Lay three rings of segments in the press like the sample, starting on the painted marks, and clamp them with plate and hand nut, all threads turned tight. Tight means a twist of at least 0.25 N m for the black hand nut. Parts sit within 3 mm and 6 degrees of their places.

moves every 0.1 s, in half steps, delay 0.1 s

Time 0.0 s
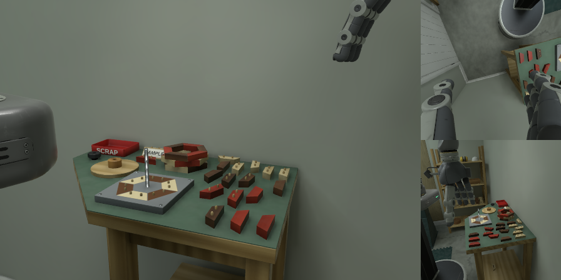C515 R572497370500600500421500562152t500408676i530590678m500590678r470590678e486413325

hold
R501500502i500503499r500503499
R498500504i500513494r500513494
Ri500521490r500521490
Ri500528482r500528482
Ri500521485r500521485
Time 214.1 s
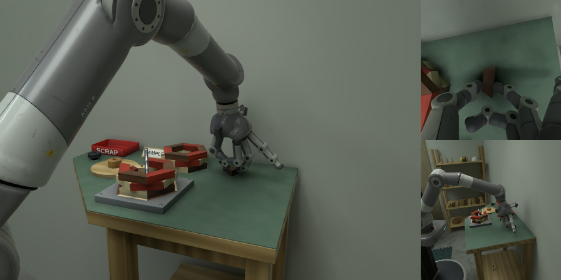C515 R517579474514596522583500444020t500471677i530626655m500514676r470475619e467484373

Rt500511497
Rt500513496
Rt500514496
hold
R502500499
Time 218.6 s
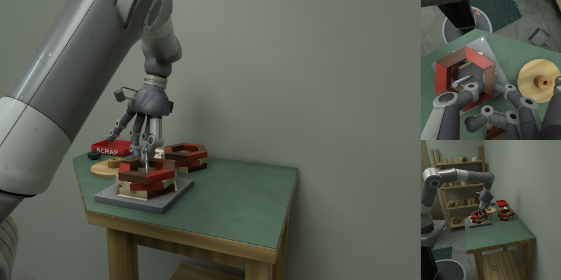C515 R454564451480597483436500577019t500475676i530626655m500517678r470475619e469482365

R500506500
hold
hold
hold
Rt500486500m500506499
Rt500487499
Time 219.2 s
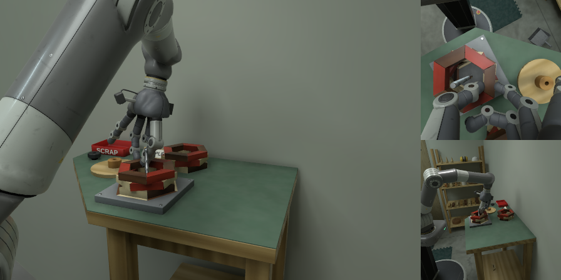C515 R454565451480597483436500577019t500475676i530626655m500517678r470475619e470482365

hold
Rt500485499m500508500
Rt500492500m500510501
Rt500496501m500510501
Rt500501501m500509501
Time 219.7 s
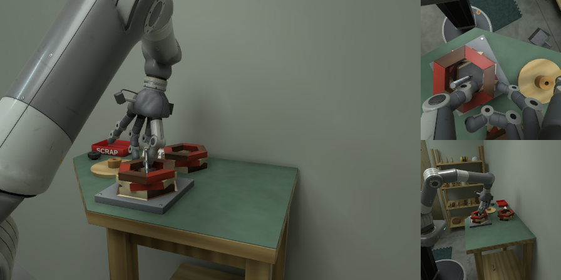C515 R454565451480597483436500577044t500458675i530626655m500526677r470475619e470482365

hold
hold
hold
R499486498
R499470498
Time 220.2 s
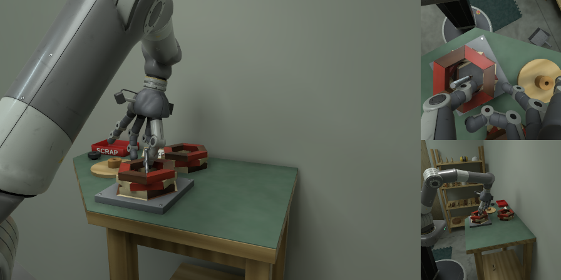C515 R454565451480597483436500577052t500459676i530626655m500534678r470475619e470482365

R500454500
R495450507502496499500
R474466525505484496500
R453488546508472491500e492510539
R433502569514460488500e488518556
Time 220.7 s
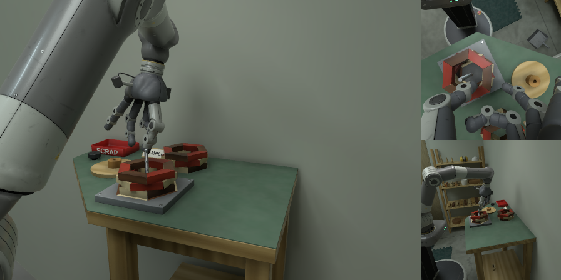C515 R452555453482597484432499573052t500459676i530626655m500534678r470475619e466480366

R418512582519452486500e479520564
R414538584521450487500e480526565
R423560579521454490500e486528560
R448558556516468494500e496524541
R470540529510482496500
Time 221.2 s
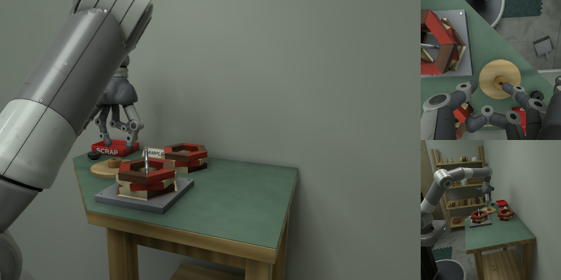C515 R432562475498600495408500539052t500459676i530626655m500534678r470475619e462487384

R488520511507492499500
R497508503
hold
hold
R503504503i500498502m500505500r500512528
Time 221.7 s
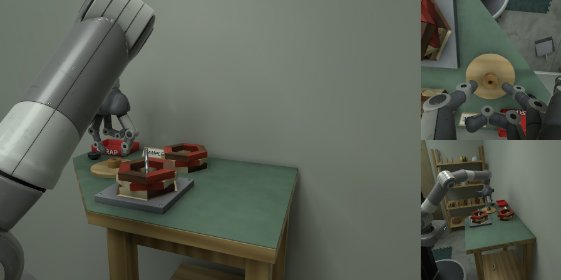C515 R428568479500600500405500531052t500459676i530626655m500534678r470475619e462489387

R504508505r500573563
R503514503m500504500r500647535
R500516500
R500520500
R500522500
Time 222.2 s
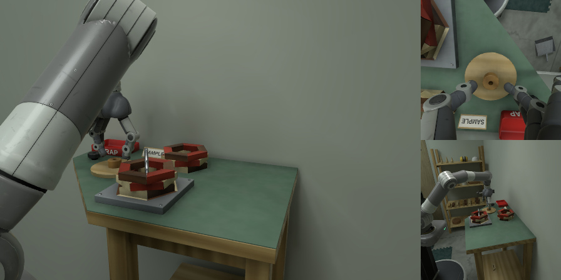C515 R428571479500600500405500531057t500459676i530625657m500539678r470593676e462490387

R500520500r500509493
R500516500r500505496
R500512500
R502506499
hold
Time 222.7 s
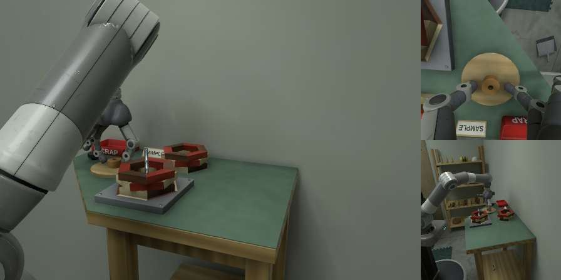C515 R428576479500600500405500531057t500459676i530625657m500539678r470624657e463491388

hold
R500500500
hold
Rt500504500m500496500
R499500498502500499500t500512500m500488500
Rt500512500
Rt500512500m500488500
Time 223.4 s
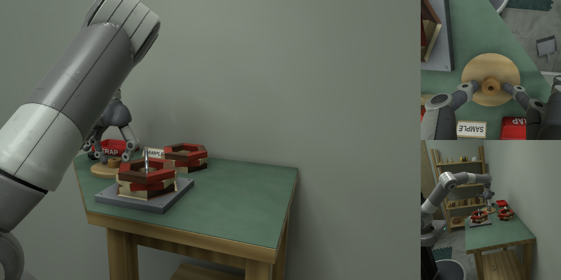C515 R428576479500600500405500531045t500464676i530625657m500533678r470625657e463491388

Rt500503499m500497499r500499501
Rt500507498i500497503m500489497r500495504
Rt500512496i500493506m500480493r500493506
R500500500t500515495i500493506m500477492r500493506
R500500500t500516495i500492506m500476492r500492506
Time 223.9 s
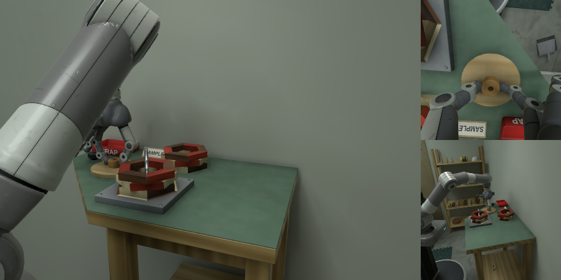C515 R428576479500600501405500531034t500470676i530621661m500527678r470620661e463491388

Ri500492506r500492506
Ri500492506r500492506
R500498500i500492505r500492505
R500488500i500492505r500492505
R500472497i500493504r500492505
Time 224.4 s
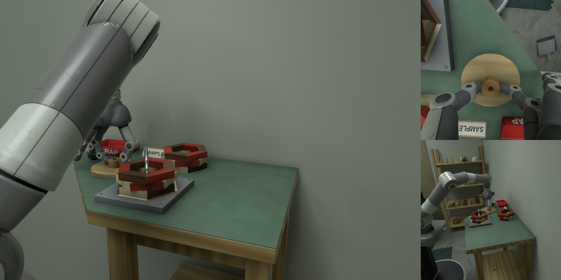C515 R428576479500600500405500531034t500470675i530609669m500527678r470608669e463491388

R505440490i500492504r500492505
R517406480i500493504r500492504e491470465
R537384454i500494503r500495502e493458437
R556382430498500501500i500494503r500497501
R564396418i500496502r500497501
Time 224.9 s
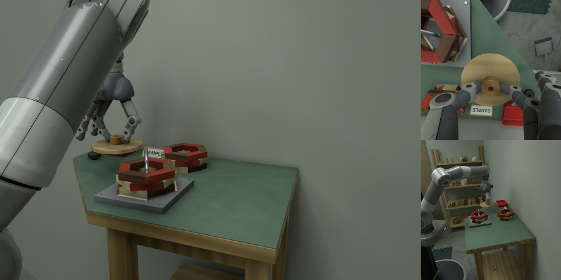C515 R434554472500600501405500531034t500470675i530599675m500527678r470598675e461484379

R564416415
R564448418e458454409
R562476419e429456419
R560500423e402460431
R560514423e396470448
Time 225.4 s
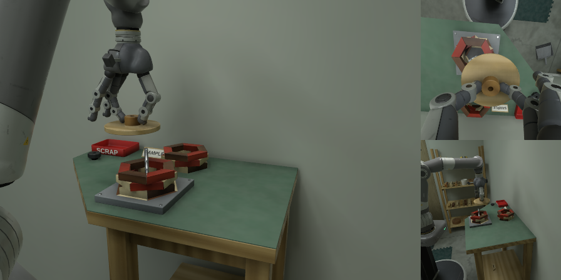C515 R451538450499600501405499530034t500470675i530596676m500527678r470595676e450470352

R550522435e416482468
R533524458e451492487
R517518480e480498496
R506508492e497500500
Re501500502
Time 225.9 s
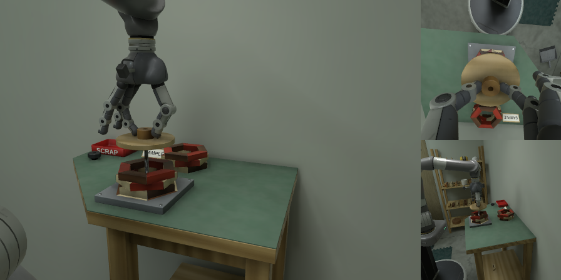C515 R461543438499600500405499531034t500470675i530596676m500527678r470595676e431466344

R500498500499500498500
hold
hold
R499502498
R499506498501500502500
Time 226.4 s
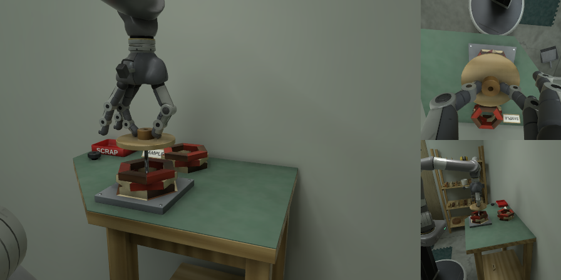C515 R461543438500600500405500530034t500470675i530596676m500527678r470595676e432466344

R500508497
R500508497501500502500
R499508498
R500508500
R500508500
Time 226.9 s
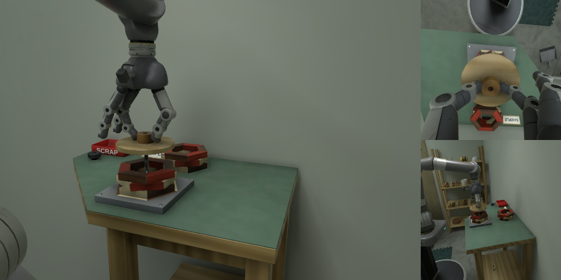C515 R460546437499600501405499531034t500470675i530596676m500527678r470595676e430465344

R500510500
R500510500
R500510500
R500510500
R500510500
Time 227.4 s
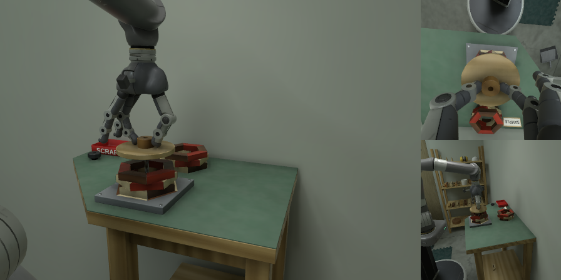C515 R460549438499600501405499531034t500470675i530596676m500527678r470595676e431466344

R500510500
R500510500
R500510500
R500510500
R500510500
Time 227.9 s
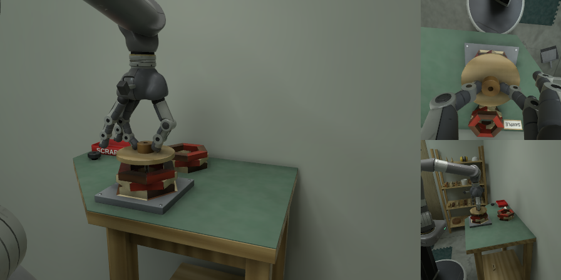C515 R460552438499600501405499531034t500470675i530596676m500527678r470595676e433466344

R499510498
R500510497
R500510500
R500510500
R500510500
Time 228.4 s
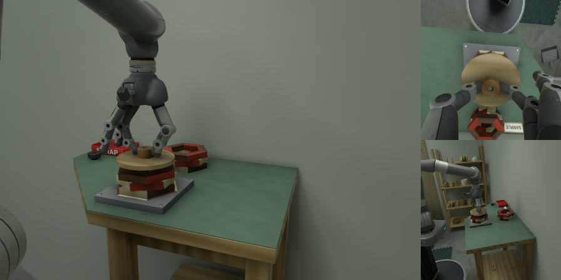C515 R460555438499600501405499531034t500470675i530596676m500527678r470595676e434466344

R500510500
R500510500
R500510500
R500506500
hold
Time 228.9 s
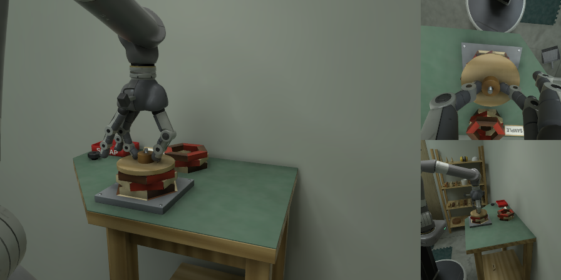C515 R460558438499600501405499531034t500470675i530596676m500527678r470595676e435466345

R500500500
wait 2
Rt500508498m500488496
R500498500499500498500t500500499m500499500
R500486500t500498500m500501500
R498468501t500497500m500502500
R492446507500498500500t500497500m500503500
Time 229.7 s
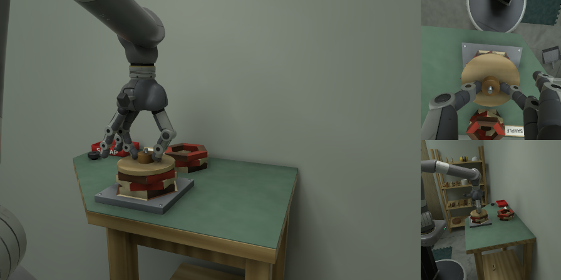C515 R460557438500600500405500530037t500468675i530596676m500529678r470595676e435466345

R482436521t500492500i500508496m500508500r500508496
R461452547500494500500t500492500i500517490m500509500r500516491
R443478569500490500500i500517490r500517490
R434494576500490500500i500516489m500504500r500516490
R431498579500490500500t500498500i500514489m500502500r500513491
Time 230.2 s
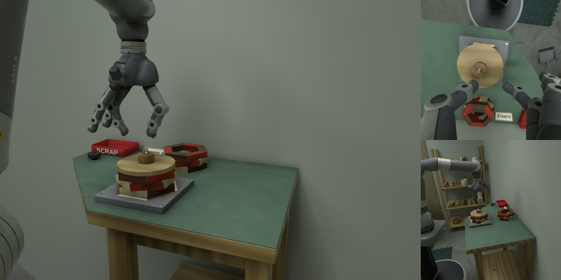C515 R452545447500600501403500526053t500461676i530609669m500537678r470608669e443468349

R431500579500488500500i500511491r500511492
R431502579500488500500i500508494r500508494
R428502582501490502500r500505496
R425504587501488502500
R423514588503488500500
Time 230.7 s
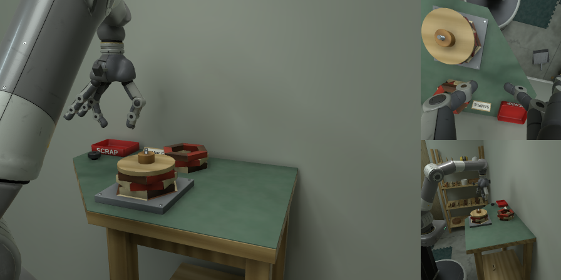C515 R433545469500600499401500516056t500459675i530625657m500539678r470624658e453478373

R420544591503488500500
R419574592503486500500
R422594593503486500500e466580604
R426598586503488500500
R448574562503490500500
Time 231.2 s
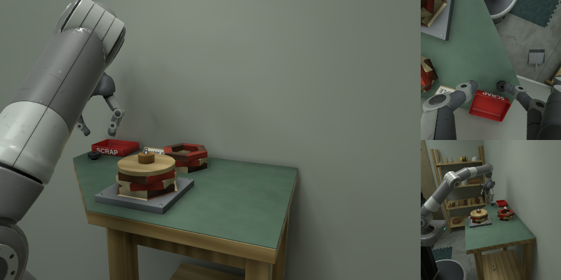C515 R411559494500600499400500504056t500459675i530625657m500539678r470624657e445496402

R471544534
R491518514
hold
hold
hold
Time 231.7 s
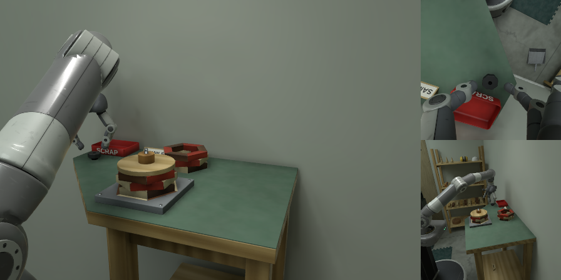C515 R403571504500600500400501500056t500459675i530625657m500539678r470624657e439506412

hold
hold
R501502504498504501500
R501506507498508501500
R501512504500506500500
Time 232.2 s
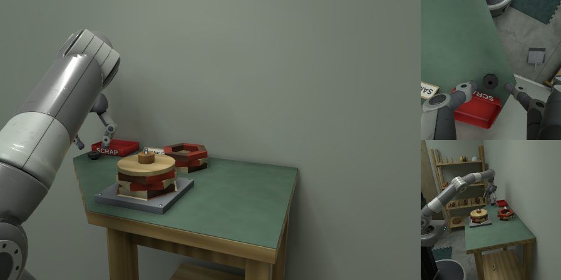C515 R403571504500600500400500501056t500459675i530625657m500539678r470624657e439506412

R501516502
R502520499
R500524500
R500520500
R500516500
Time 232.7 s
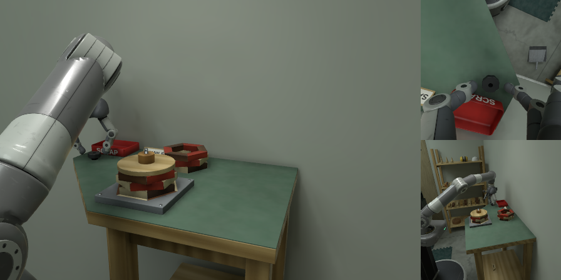C515 R403576505500600499400500504056t500459675i530625657m500539678r470624657e440507413

R500510500
R500506500
hold
hold
hold
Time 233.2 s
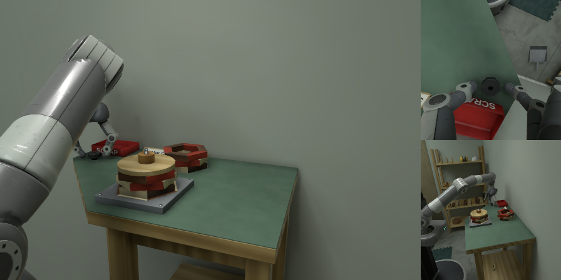C515 R403579505500600500400500504056t500459675i530625657m500539678r470624657e440508413

R502498499t500508500m500492500
R502498499501502502500t500511500m500488500
Rt500511500m500488500
Rt500511500m500490500
Rt500503500m500495499
Rt500506498i500496503m500489496r500497503
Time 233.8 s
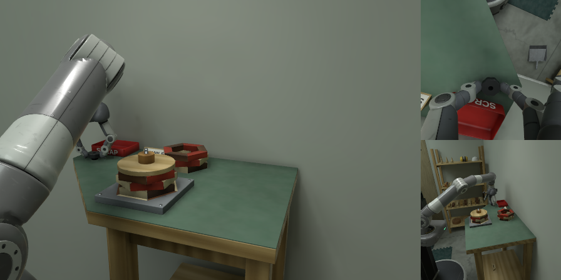C515 R403579505499600500400499505035t500470676i530625657m500528679r470624657e441508413

Rt500510496i500492507m500481493r500492506
Rt500511496r500491508
Rt500513496i500492506m500481494r500492506
R500488500i500492506r500492506
R500472497500500497500i500492506r500492506
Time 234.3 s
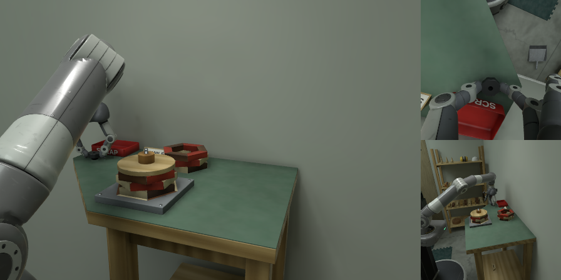C515 R403579505499600500400499505033t500470675i530615665m500527678r470615665e441508413

R508438488500498497500i500492505r500492505
R520406477500496500500i500493505r500492505
R544388450500490500500i500497502r500495503e523444448
R564388425500486500500i500496502r500494503e545428424
R578406407498484501500i500501499e550424406
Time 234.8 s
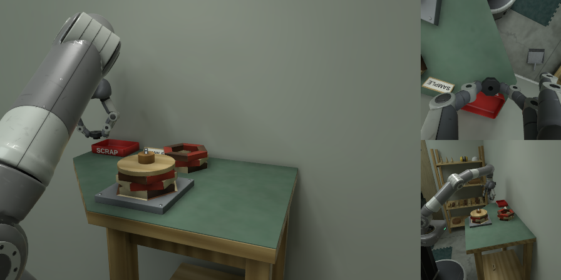C515 R410557497500600501400500499033t500470675i530607671m500527678r470605672e442499406

R582432402497484500500
R579466405497484500500r500496502e523432392
R576488407497484500500
R575498410497484500500r500496502
R577500412497484500500e481452402
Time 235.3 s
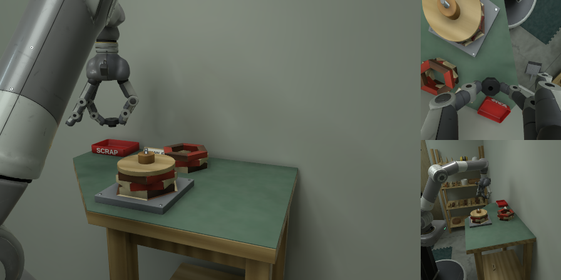C515 R432544471500600501401500484033t500470675i530603673m500527678r470598675e451479377

R575500410497486500500e461456404
R574500409499486498500
R577504412499484498500
R575508413497484500500
R564510425497488500500
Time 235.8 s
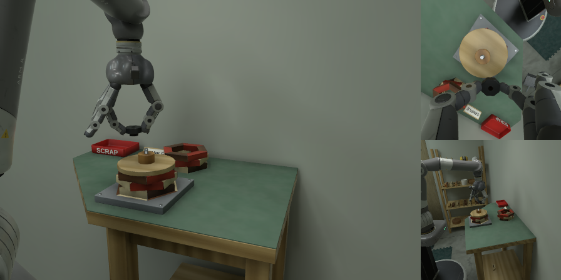C515 R453545447500600501405500469033t500470675i530603673m500527678r470596676e440468351

R542512450497492500500
R520510474
hold
hold
R500500500
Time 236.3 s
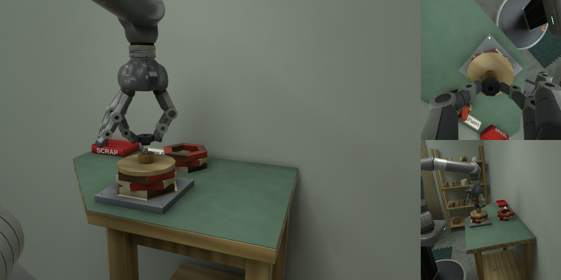C515 R461547437500600500407500464033t500470675i530603673m500526678r470596676e430466344

hold
R500502500
R500504500
R500506500
R500508500502500499500
R500510500
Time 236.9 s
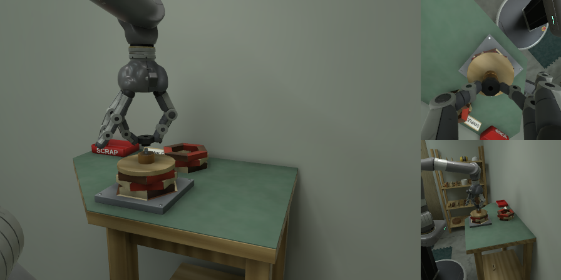C515 R461548438500600500407500464033t500470675i530603673m500526678r470596676e431466345

R500510500
R500508500
R500508500
R500508500
hold
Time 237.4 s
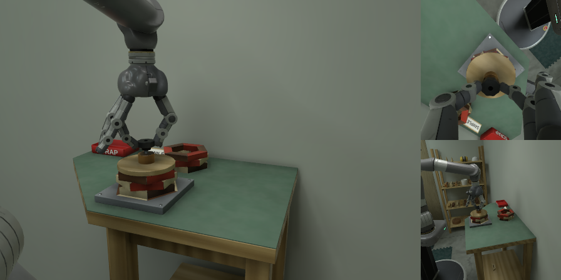C515 R461550438501600500407501464033t500470675i530603673m500527678r470596676e431466345

R500502500
hold
hold
R500502500500522500500
R500502500500548500500
R501502502500572500500
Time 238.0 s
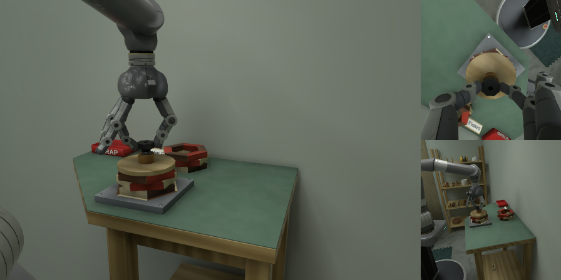C515 R461551438501600500404501470033t500470675i530603673m500527678r470596676e431466345

R501502502500590500500
R501502502501596502500
R501502502501598502500
R501502502500598500500
R501502502500598500500
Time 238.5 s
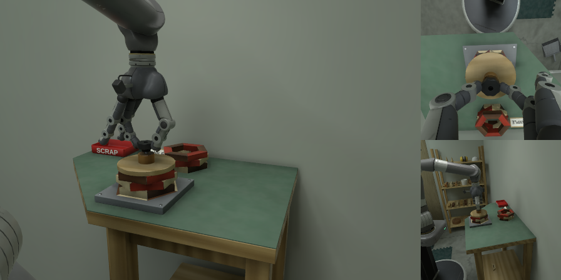C515 R461551438500600500413500549033t500470675i530603673m500527678r470596676e431466345

R501502502500598500500
R501502502500598500500
R504502502500598500500
R504502502500598500500
R503502500500596500500
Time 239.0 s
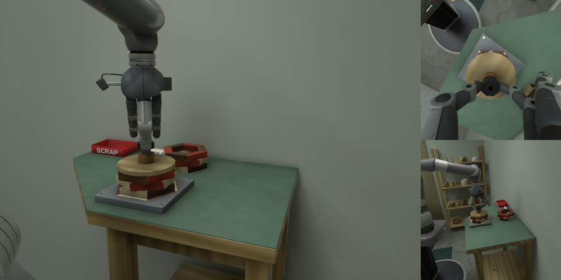C515 R461551438500600500488500599033t500470675i530603673m500526678r470596676e431466345

R503502500502596499500
R503502500502598499500
R504502499500598500500
R504502499501596502500
R504502499501596502500
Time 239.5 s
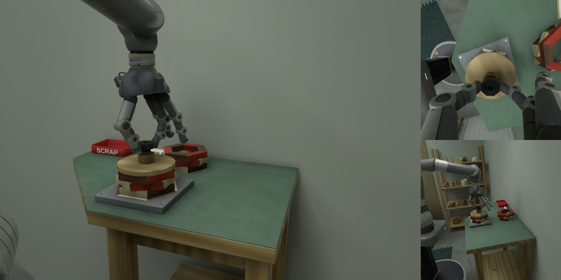C515 R461551438500600500573500568033t500470675i530603673m500526678r470596676e431466345

R504502499500596500500
R504502499500596500500
R503502497500598500500
R502502499500598500500
R502502499500596500500
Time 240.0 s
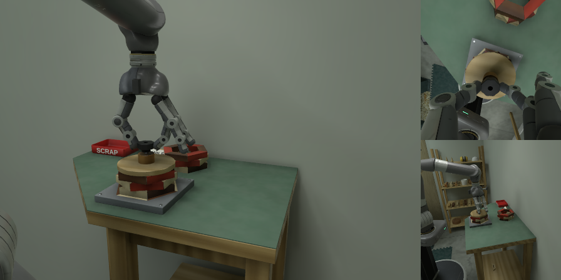C515 R461551438500600500598500483033t500470675i530603673m500526678r470596676e430466345

R502502499500596500500
R502502499500598500500
R502502499500596500500
R502502499500596500500
R502502499500598500500
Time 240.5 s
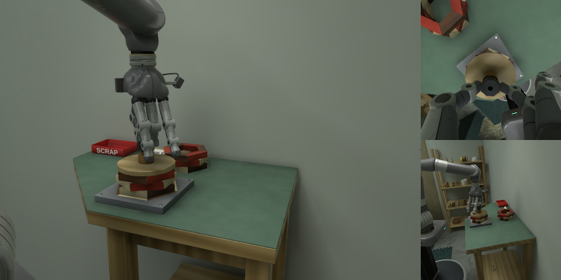C515 R461551438500600500545500411033t500470675i530603673m500526678r470596676e430466345

R500502500500596500500
R500502500500596500500
R500502500500578500500
R500502500500540500500
hold
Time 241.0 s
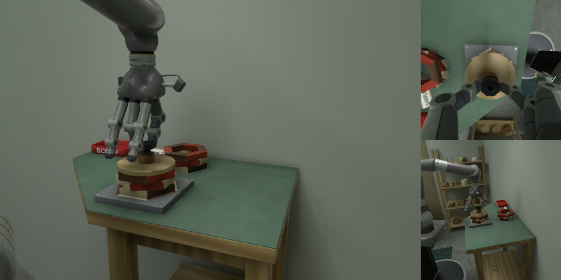C515 R461552438500600500460500408033t500470675i530603673m500526678r470596676e430466345

hold
R502500499500492500500t500510497i500504497m500486496r500499500
R502502499500484500500t500504499i500502499m500494499
R502502499500468500500t500499500i500501500m500501500r500501500
R502502499500450500500t500498500m500502500r500501500
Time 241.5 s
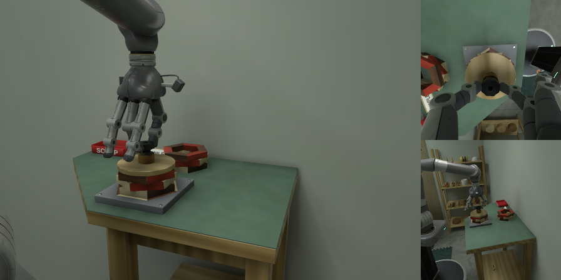C515 R461551438500600500461500408033t500470675i530602674m500527678r470595676e430466345

R502502499500428500500t500497500m500503500
R500500500500412500500t500496500i500499500m500504500
R500500500500406500500t500496500i500502499m500504500r500503498
R500500500500406500500i500501500
R500500500500406500500t500499500i500507496m500502500r500510494
